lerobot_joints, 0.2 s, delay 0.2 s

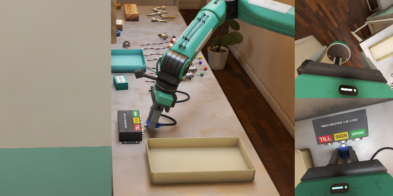R joints 15 97 -33 103 75 -61 -118, 476 -653 24, 23 -21 -95, -70 -71 -1, 33. L joints 99 11 -76 83 -82 107 -105, 577 -30 276, 0 0 -100, 0 -100 0, 110. Torso joints 595. Camera 1548 209 751, -70 -58 -42, -64 76 3
{"right_j1.pos": 15.3, "right_j2.pos": 96.7, "right_j3.pos": -33.5, "right_j4.pos": 103.5, "right_j5.pos": 75.3, "right_j6.pos": -60.7, "right_j7.pos": -118.0, "right_grip.pos": 30, "left_j1.pos": 99.5, "left_j2.pos": 11.0, "left_j3.pos": -75.6, "left_j4.pos": 83.3, "left_j5.pos": -82.4, "left_j6.pos": 107.0, "left_j7.pos": -105.4, "left_grip.pos": 100, "t1.pos": 594.7}

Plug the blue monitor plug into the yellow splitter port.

{"right_j1.pos": 15.5, "right_j2.pos": 95.3, "right_j3.pos": -32.4, "right_j4.pos": 101.9, "right_j5.pos": 75.0, "right_j6.pos": -61.9, "right_j7.pos": -119.4, "right_grip.pos": 0, "left_j1.pos": 99.5, "left_j2.pos": 11.0, "left_j3.pos": -75.6, "left_j4.pos": 83.2, "left_j5.pos": -82.4, "left_j6.pos": 107.0, "left_j7.pos": -105.5, "left_grip.pos": 100, "t1.pos": 594.7}
